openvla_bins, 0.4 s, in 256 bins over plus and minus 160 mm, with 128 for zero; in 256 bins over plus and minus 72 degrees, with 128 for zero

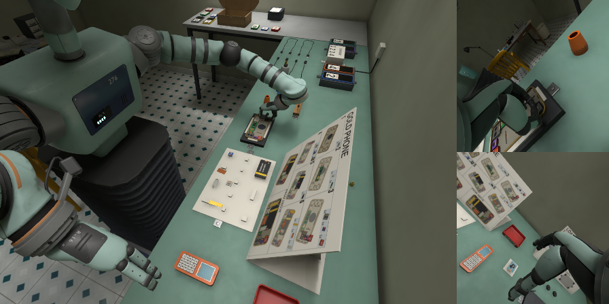R -156 173 337, 2 67 74, 93 27 -27, 81, tips 13 -10 103, 18 89 104, 3 90 105. L 166 -138 955, 2 67 74, 92 28 -28, 0, tips 14 -33 90, 16 -42 90, 6 -37 58. Base. Camera 629, -2 -67 -74

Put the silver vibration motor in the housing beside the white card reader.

128 127 128 128 128 128 255 128 128 128 128 128 128 128 128 128 128 125 125 128 128 128 1 128 128 128 128 128 128 128 128 128 128 128 128
